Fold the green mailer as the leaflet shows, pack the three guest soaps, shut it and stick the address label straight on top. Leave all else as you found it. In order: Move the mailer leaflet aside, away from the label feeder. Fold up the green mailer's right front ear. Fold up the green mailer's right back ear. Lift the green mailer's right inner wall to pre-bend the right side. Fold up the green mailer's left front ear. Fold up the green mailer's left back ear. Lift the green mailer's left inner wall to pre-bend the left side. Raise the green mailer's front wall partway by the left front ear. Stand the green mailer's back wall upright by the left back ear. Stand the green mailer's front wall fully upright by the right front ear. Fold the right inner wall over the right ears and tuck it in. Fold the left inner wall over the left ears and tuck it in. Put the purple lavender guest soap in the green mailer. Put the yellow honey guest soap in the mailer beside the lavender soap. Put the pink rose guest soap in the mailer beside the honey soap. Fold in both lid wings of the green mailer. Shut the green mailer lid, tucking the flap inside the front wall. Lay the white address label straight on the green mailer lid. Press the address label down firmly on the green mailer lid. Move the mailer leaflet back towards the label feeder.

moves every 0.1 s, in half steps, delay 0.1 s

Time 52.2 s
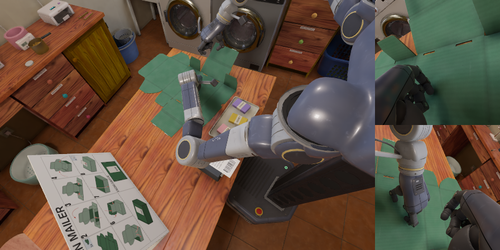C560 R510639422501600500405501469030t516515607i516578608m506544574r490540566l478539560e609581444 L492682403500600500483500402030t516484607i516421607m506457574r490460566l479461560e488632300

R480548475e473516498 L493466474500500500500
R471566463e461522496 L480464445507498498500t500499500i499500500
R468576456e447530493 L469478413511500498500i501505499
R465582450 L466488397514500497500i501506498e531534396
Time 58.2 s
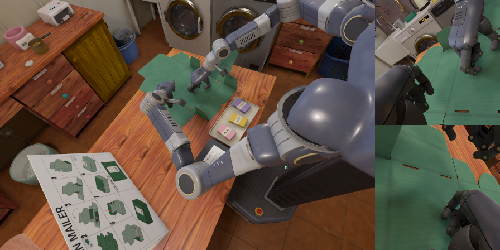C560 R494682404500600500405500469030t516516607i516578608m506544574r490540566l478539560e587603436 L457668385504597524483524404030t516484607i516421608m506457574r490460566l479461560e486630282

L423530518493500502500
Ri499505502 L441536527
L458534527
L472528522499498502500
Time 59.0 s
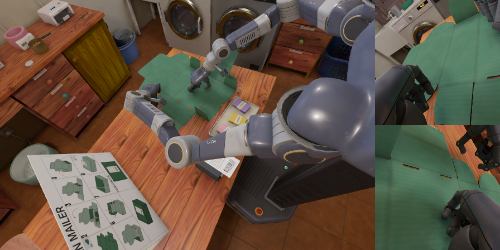C560 R494682404500600500405500469031t516515607i516578607m506544574r490540566l478539560e587603436 L441676391504598520484521404030t516484607i516421608m506457574r490460566l479461560e482624298

hold
hold
L500502500
L497504501
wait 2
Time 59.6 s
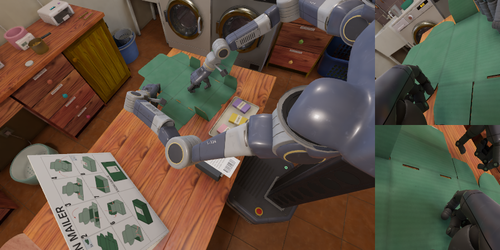C560 R494682404500600500405500469031t516515607i516578607m506544574r490540566l478539560e587603436 L441677391503598520483521404030t516484607i516421608m506457574r490460566l479461560e482624299

Rt499500500
hold
L500506500497500501500
R502514501 L500520500491500501500e496488511
L500528500489500502500
L500526500490500503500
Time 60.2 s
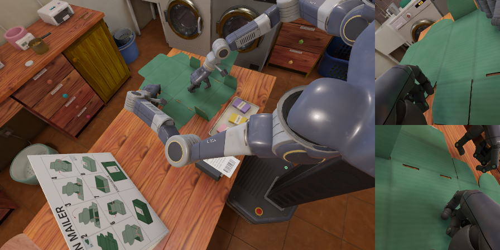C560 R494682404500600500405500469031t516516607i516578607m506544574r490540566l478539560e587603436 L441680391503599516483517403030t516484607i516421608m506457574r490460566l479461560e481623301

L503518503493500502500
L507508509
L511506511503500499500t500501500
L508502507508500497500
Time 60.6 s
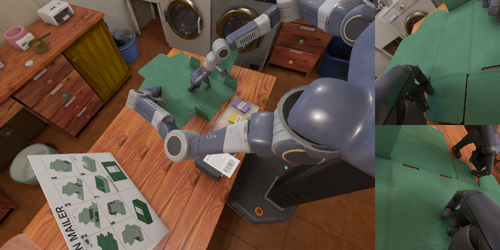C560 R494682404500600500405500469031t516516607i516578607m506544574r490540566l478539560e587603436 L442682392502599512483512402030t515484607i516421608m506457574r490460566l479461560e481622303

R500514500 L506498502512500496500
L504494501511500498500
L504490501509500499500t502499500
L505484504t503499500
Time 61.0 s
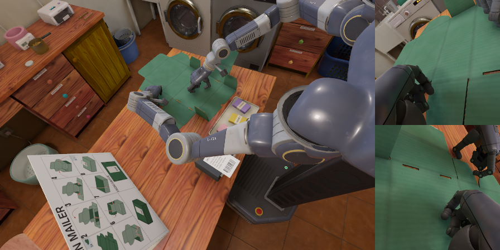C560 R494682404500600500405500470031t516515607i516578607m506544574r490540566l478539560e587603436 L442681393503598519484519403031t514485607i516421608m506457574r490460566l479461560e482624300

L506480507
L509474510
L514470514t503498499
L517466517
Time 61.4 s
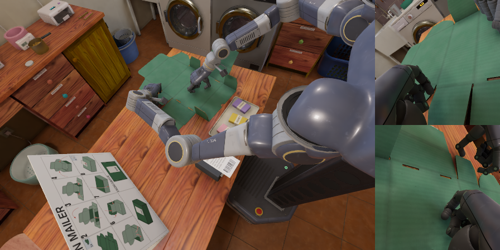C560 R494682404500600500405501469031t516515607i516578607m506544574r490540566l478539560e587603436 L443676393503598520484520403032t515486608i516421608m506457574r490460566l479461560e481624299

L522464521t504498498
L528464528t504497498
L533470532e493488508
Rt499501500 L534478534e494488510
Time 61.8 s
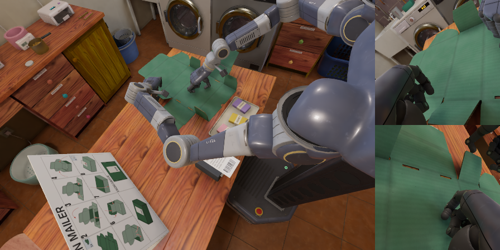C560 R494682404500600500405500470031t516515607i516578607m506544574r490540566l478539560e587603436 L446668397503598520484521403029t516483607i516421608m506457574r490460566l479461560e480621299

L535486537
L535492537t503502500
L533502536507502498500
L534514534519502496500t501503501
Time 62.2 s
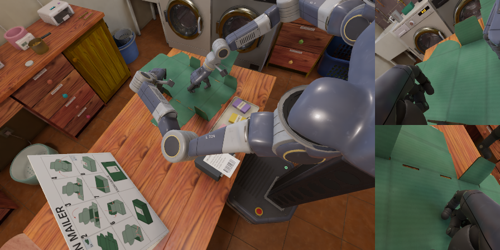C560 R494682404500600500405500470031t516516607i516579607m506544574r490540566l478539560e587603436 L453664405503598521483521404027t518481606i516421608m506457574r490460566l479461560e480620302

L533526532526500495500t500504501
L532536529528500494500t499505501
Ri499504502 L526534527523498496500t499503500
Rt500500501 L522538521
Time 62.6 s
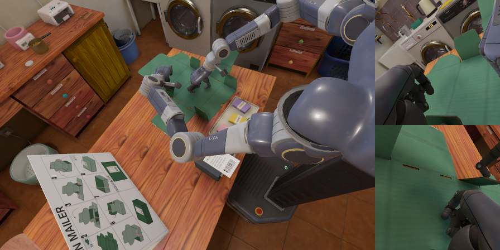C560 R494682404500600500405500469030t516516607i516579607m506544574r490540566l478539560e587603436 L460669413507592538484538409031t518485607i516421608m506457574r490460566l479461560e487630303

Ri499504502 L515538516t499501500
L510534512
L507524509t499500499
Rt500499500i499503502 L504514506t499500499
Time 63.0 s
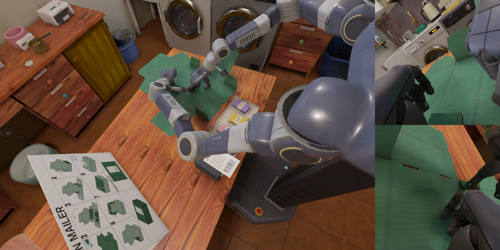C560 R494682404500600500405500469030t516516607i516579607m506544574r490540566l478539560e587603436 L463676416507591540485540410032t517486607i516421608m506457574r490460566l479461560e490632307

L504496495e495498492
L509472482t499500499
L512448468
L514434458
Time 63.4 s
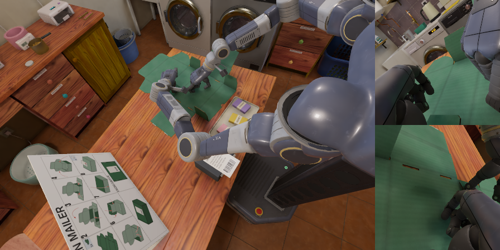C560 R494682404500600500405500469031t516515607i516578607m506544574r490540566l478539560e587603436 L464673414506591540485540410031t516485607i516421608m506457574r490460566l479461560e489632301

L507440443498502499500
L494462427493502502500t501500500e489494440
L482484418489500502500e493494440
L473498415487500501500e497496445
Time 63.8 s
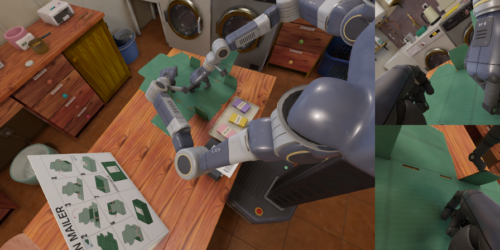C560 R494682404500600500405500469031t516515607i516578607m506544574r490540566l478539560e587603436 L464662400505593537484537409030t516484607i516421608m506457574r490460566l479461560e487632287

L471504414487500499500e502496449
L472506412487500501500e503496452
L472508412487502501500e505494453
L469508413487502501500e504492456
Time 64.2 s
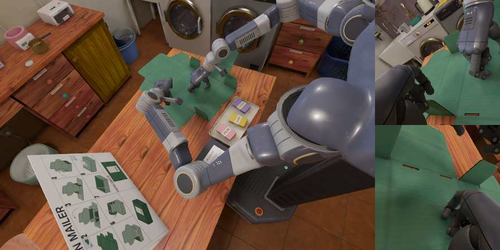C560 R494682404500600500405500469031t516515607i516578607m506544574r490540566l478539560e587603436 L458663381504596528484528405030t516484607i516421608m506457574r490460566l479461560e488631276

L467516419489500502500e506494462
L466530427491500501500
L465540440
Rt501500500 L467544453
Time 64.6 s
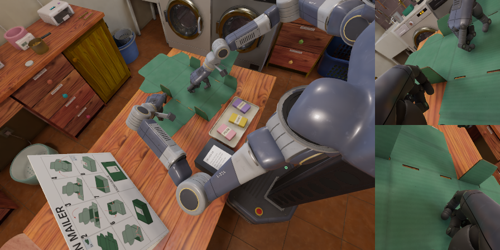C560 R494682404500600500405500469031t516515607i516578607m506544574r490540566l478539560e587603436 L451668363503598521483521404030t516484607i516421608m506457574r490460566l479461560e491631269

Ri499504502 L472542466
L477534476
L486522486
L494510493
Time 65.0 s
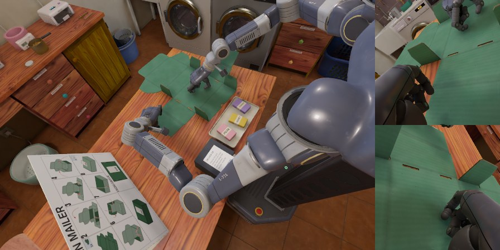C560 R494682404500600500405500469031t516515607i516578607m506544574r490540566l478539560e587603436 L445676356504598521483521404030t516484607i516421608m506457574r490460566l479461560e492633269

hold
hold
hold
L501512503493500502500
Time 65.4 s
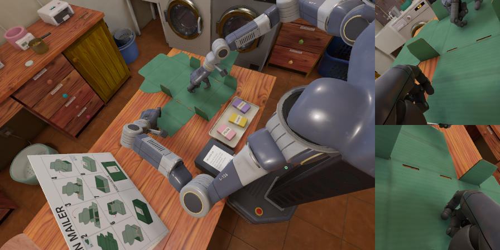C560 R494682404500600500405500469031t516515607i516578607m506544574r490540566l478539560e587603436 L445677355504598521483521404030t516484607i516421608m506457574r490460566l479461560e492633269

R502514501 L501526503489500502500
L501528503489500502500
L501522503490500503500e492492505
Rt500501500 L505514508
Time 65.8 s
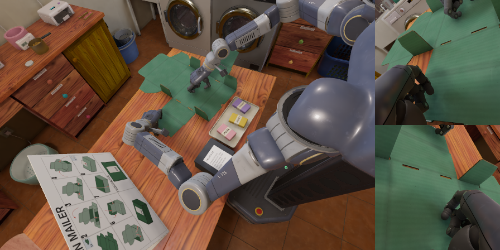C560 R494682404500600500405500469031t516515607i516578607m506544574r490540566l478539560e587603436 L445682356502599513483513402030t516484607i516421608m506457574r490460566l479461560e490632271

L510506512t499500500
L511504511505500498500
R500514500 L505500504512500496500
Ri499505502 L503494503521500489500
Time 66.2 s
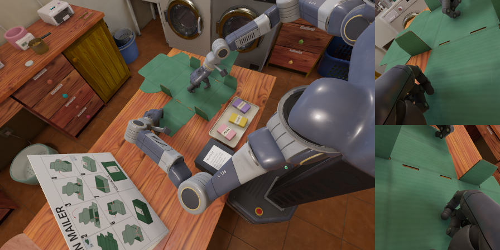C560 R494682404500600500405500469030t516516607i516578607m506544574r490540566l478539560e587603436 L446682357502599516483516403031t515485607i516421608m506457574r490460566l479461560e491632271

L501486503528500483500t501499500
Rt501499500 L503482503530500477500
L503478503531500475500t502498499
L503476503529500475500
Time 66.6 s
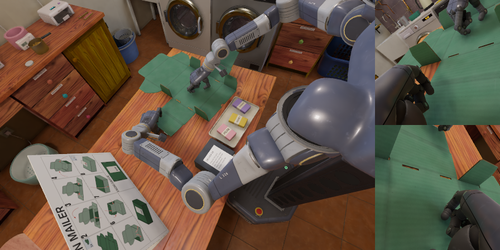C560 R494682404500600500405500469030t516516607i516578607m506544574r490540566l478539560e587603436 L446678357517592536488538408032t514486608i516421608m506457574r490460566l479461560e493635273

R504514500i499506503 L505472504529500475500t503498499
L506470507531500475500t503498499
L506470507531500475500t503498499e494500515
Rt500499501 L508468507529500475500
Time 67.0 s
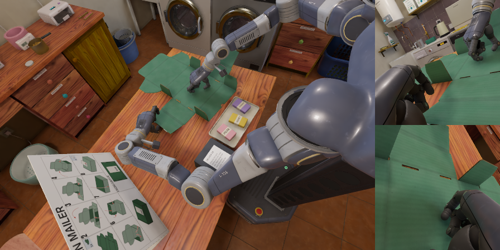C560 R494682404500600500405500469030t516516607i516578607m506544574r490540566l478539560e587603436 L446671358532578554496558419030t516484607i516421608m506457574r490460566l479461560e492635276

L508466507526500476500
L512462513516500485500
Ri498507503 L517460517
L522456521503500499500
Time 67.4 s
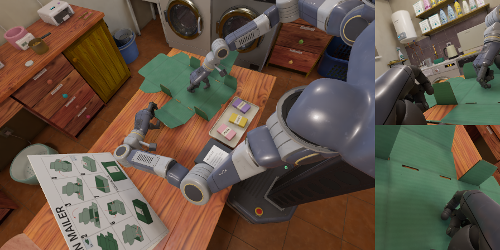C560 R494682404500600500405500469030t516516607i516578607m506544574r490540566l478539560e587603436 L448662360540567563503567426029t517483606i516421608m506457574r490460566l479461560e492636277

Rt500498500 L524454526t500501500
L526446532t499501500
Rt499498500 L534442539497500501500e506504490
L545442551488500510500t499501500e501496487
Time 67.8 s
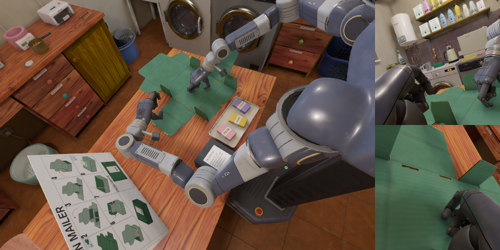C560 R494682404500600500405500469030t516516607i516578608m506544574r490540566l478539560e587603436 L454651367540567562503567426029t517484607i516421608m506457574r490460566l479461560e495638275

Rt499498501 L554446561480500520500e490488492
L563456571474500522500e479480498
L568466575474500522500e469472509
Ri498507502 L566480574474500524500
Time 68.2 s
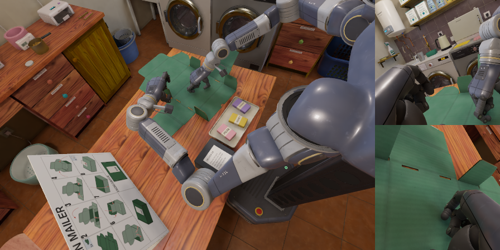C560 R494682404500600500405500470030t516516607i516578608m506544574r490540566l478539560e587603436 L467642381528583548493552415030t516484607i516421608m506457574r490460566l479461560e491633275

L561494570474500524500
Ri499507502 L547504552474500524500
L527504530474498524500
L509486504475498520500e460444515
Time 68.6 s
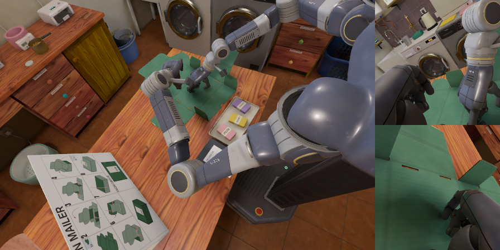C560 R494682404500600500405500470030t516516607i516579608m506544574r490540566l478539560e587603436 L476642392511595530485531406030t516484607i516421608m506457574r490460566l479461560e482624281

Rt499497501 L506468485481500516500e464444504
L520474471488500510500
Rt498497500 L536490462
L540498464500500500500
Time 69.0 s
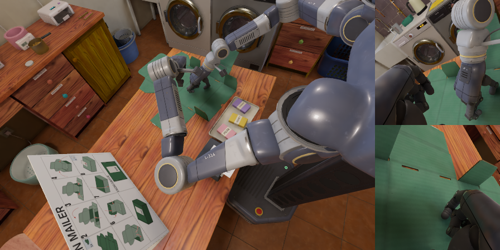C560 R494682404500600500405500469031t515516607i516580608m506544574r490540566l478539560e587603436 L480638386503598520483520403030t516484607i516421608m506457574r490460566l479461560e478617278

Ri499505501 L532500474
L516500487
Ri499504501 L505502498
Ri499503502 L502502501
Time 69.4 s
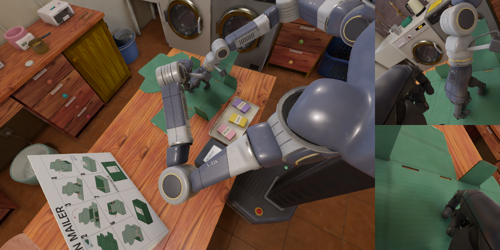C560 R494682404500600500405500470032t515516607i516581607m506544574r490540566l478539560e587603436 L485638383503598521483521404030t516484607i516421608m506457574r490460566l479461560e480619275

Ri499502502
Rt500498500 L498502499
R504516501t500498500i500501502 L485516490
R502516501 L467532479
L454544470e520516471
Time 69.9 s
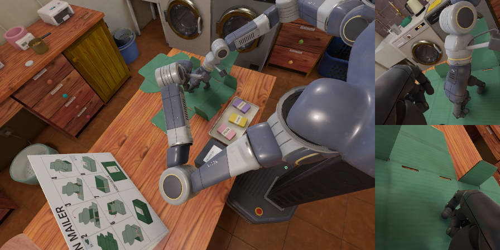C560 R493682404500600500405500470032t515515607i516580608m506544574r490540566l478539560e586603436 L482640381503598521483521404030t516484607i516421608m506457574r490460566l479461560e482622273

Rt500499500i499501502 L445554464
L440558460
L440558460
Rt501500500 L440558462
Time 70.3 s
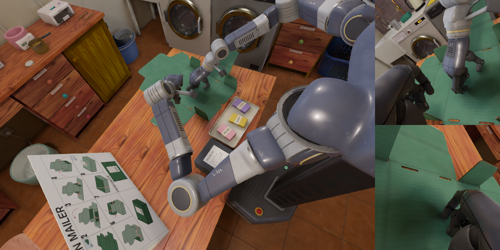C560 R493682404500600500405500469032t515514607i516579608m506544574r490540566l478539560e586603436 L470652373504598521483521404030t516484607i516421608m506457574r490460566l479461560e487626267

Ri500501501 L440558462
Rt501501500 L440558460e509508493
L440558460e503504497
R504516500i499500501 L444554462
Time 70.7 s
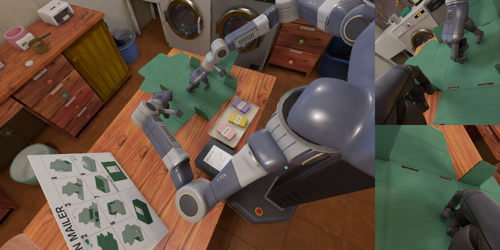C560 R493682404500600500405500469032t516514607i516580608m506544574r490540566l478539560e586603436 L457665364504598521483521404030t516484607i516421608m506457574r490460566l479461560e490629266

Rt500501500 L449550466
L455544472
L464536478
Rt500501499 L481532488493500502500
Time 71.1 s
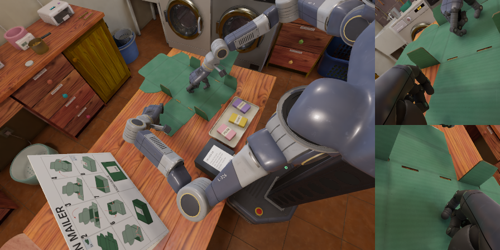C560 R493682404500600500405500469032t515515607i516579608m506544574r490540566l478539560e586603436 L446675357504598521483521404030t516484607i516421608m506457574r490460566l479461560e490630268

Ri499499501 L494530498489500502500
L501526503489500502500
Rt500501500 L503522503490500503500
L508512507e494494504
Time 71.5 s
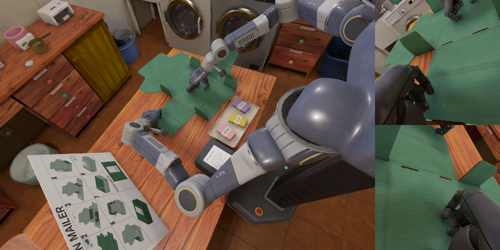C560 R493682404500600500405500469030t515516607i516579607m506544574r490540566l478539560e586603436 L444682356503599514483514402030t516484607i516421608m506457574r490460566l479461560e489630270

L514506514
L511502511505500498500
Rt500499500 L507500505510500497500
L504500501509500499500
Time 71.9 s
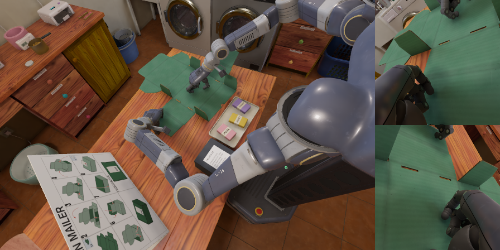C560 R493682404500600500405500470030t515517607i516579607m506544574r490540566l478539560e586603436 L446682357502599514483514403030t515484607i516421608m506457574r490460566l479461560e489630269

Lt501501500
hold
hold
Ri500499502 L504502501508500495500
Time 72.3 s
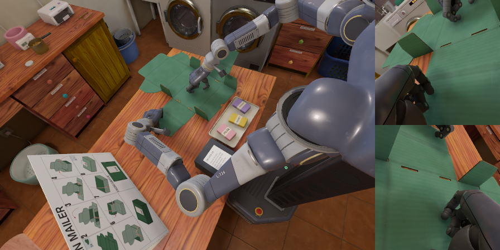C560 R493682404500600500405500470030t515516607i516578607m506544574r490540566l478539560e586603435 L446682357502599517483517403031t515485607i516421608m506457574r490460566l479461560e490630269

Rt501499501 L502500501514500492500t501500500
L502500501517500489500
Rt501499501 L502498501518500486500
L502498501520500482500t501500500
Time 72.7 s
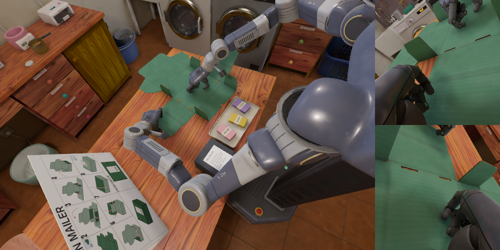C560 R493682404500600500405500470030t516516607i516578608m506544574r490540566l478539560e586603435 L445681357510596528485529405031t516485607i516421608m506457574r490460566l479461560e491632270

L502498501522500481500
Rt500499500 L503496499525500480500
Ri499500501 L501496498526500478500
L501496498526500478500
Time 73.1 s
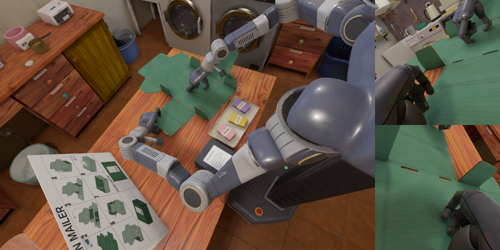C560 R493682404500600500405500469030t515516607i516578608m506544574r490540566l478539560e586603435 L445678357523587543490546412031t516485607i516421608m506457574r490460566l479461560e491634274

L503496499526500478500t501499500
L504492501525500480500
L504488501525500480500
Rt500498501 L504484501522500481500
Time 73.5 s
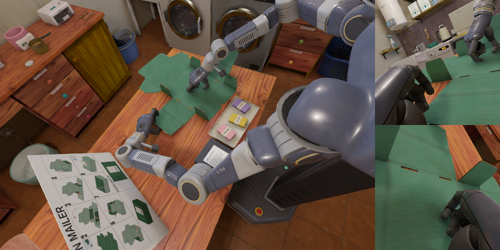C560 R493682404500600500405500470030t515516607i516578607m506544574r490540566l478539560e586603435 L445675357535575557498561421030t516484607i516421608m506457574r490460566l479461560e490634279

Ri499501502 L503482503519500484500
L505486504512500490500
Ri499502501
hold
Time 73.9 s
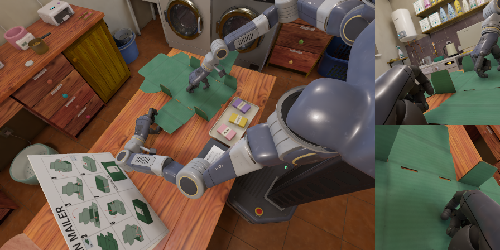C560 R493682404500600500405500470030t515516607i516578608m506544574r490540566l478539560e586603436 L445673357541566563503568426030t516484607i516421608m506457574r490460566l479461560e489633281

L505498504
hold
L505492504t501500500
L506486507
L508482507e502500488
Ri499502501 L510480508e504502484
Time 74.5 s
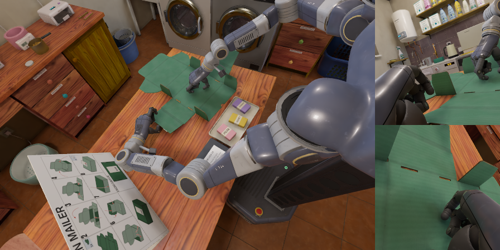C560 R493682404500600500405501470030t515516607i516578607m506544574r490540566l478539560e586603435 L446671358541566563503568426030t516484607i516421608m506457574r490460566l479461560e489633280

L509476510
Rt499499500i499503501 L511472511
L514468514t501500499
L515464516
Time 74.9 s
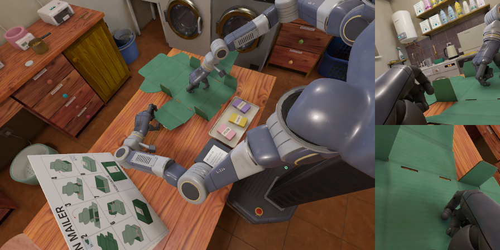C560 R493682404500600500405501470030t515516607i516578607m506544574r490540566l478539560e586603436 L447665359541566563503568426030t516484607i516421608m506457574r490460566l479461560e491634277

L518458520
L523452524
L530448533499500502500
Rt500498501 L537444542496500505500t500501500e505500487
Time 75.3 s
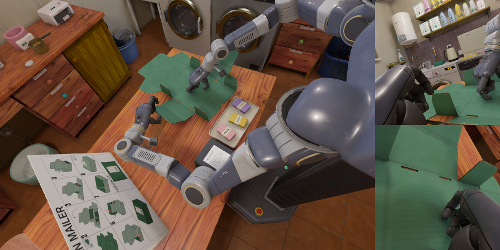C560 R493682404500600500405500470030t515516607i516578607m506544574r490540566l478539560e586603436 L451656364541566563503568426030t517484607i516421608m506457574r490460566l479461560e493636274

L547442552488500510500e497492486
L554446559481500516500t499501500e486486491
Ri499502502 L563454569477500521500
L567466577474500524500
